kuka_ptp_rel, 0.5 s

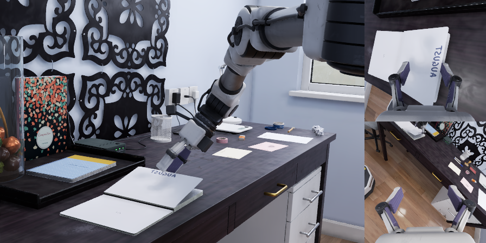R joints 127 36 77 43 -63 26, 643 -353 1003, 29 81 -51, 91 -7 42, 96. L joints 95 -5 42 -43 -62 -98, 725 327 811, 4 61 -79, 80 -49 -34, 70. Torso joints 636. Camera -363 568 1112, 96 -24 -16, -24 -97 5

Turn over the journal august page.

R: PTP_REL {A1 -0.08, A2 -0.06, A3 -0.13, A4 0.04, A5 -0.07, A6 0.06}
L: PTP_REL {A1 14.27, A2 2.26, A3 20.23, A4 -3.08, A5 5.54, A6 -0.23}
L: GRIP(63.2)
